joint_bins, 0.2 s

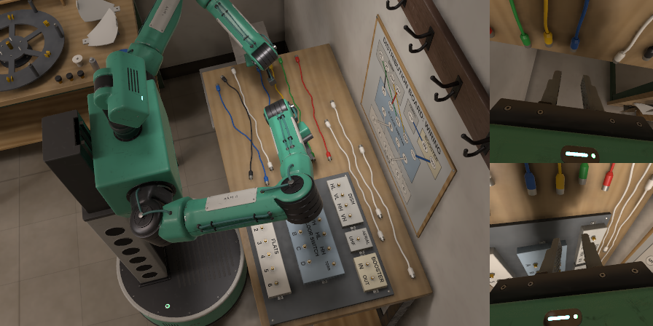R joints 110 16 -112 109 85 -88 -11, 545 -61 102, 30 -32 -90, 94 24 22, 32. L joints 115 52 -132 117 74 -100 -29, 507 421 75, 0 66 -75, -100 1 0, 32. Torso joints 607. Base. Camera 291 -853 1542, 4 50 -87, 97 -23 -9

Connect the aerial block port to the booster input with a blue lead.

123 107 126 110 146 109 136 74 125 126 127 129 125 129 133 74 128 128 128 128
